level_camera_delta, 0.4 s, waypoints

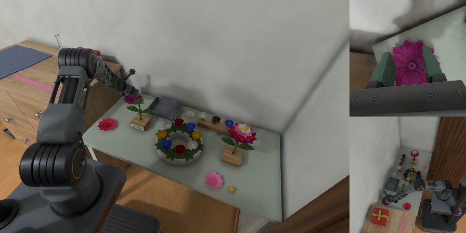R -224 654 900, 41 70 58, 81 0 -58, 48. Camera 720, 3 69 72, 100 -5 0

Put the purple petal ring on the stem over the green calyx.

R500538498500499500473
